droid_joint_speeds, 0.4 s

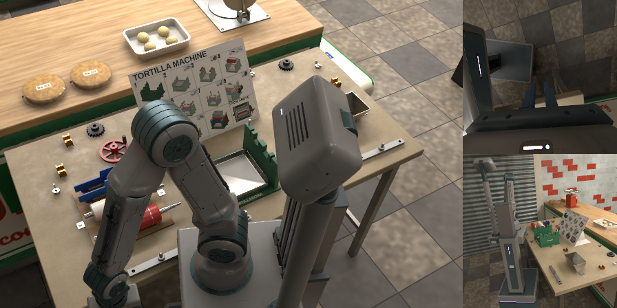R joints 11 12 37 145 -17 26 -61, 318 115 936, 0 0 -100, 98 20 0, 16. Torso joints 545. Base. Camera 159 596 2103, -11 -64 -76, -99 13 4

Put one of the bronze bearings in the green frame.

[0.10, 0.00, -0.10, -0.01, 0.03, -0.01, 0.05, 0.63, 0.000, 0.000, 0.000, -0.002]
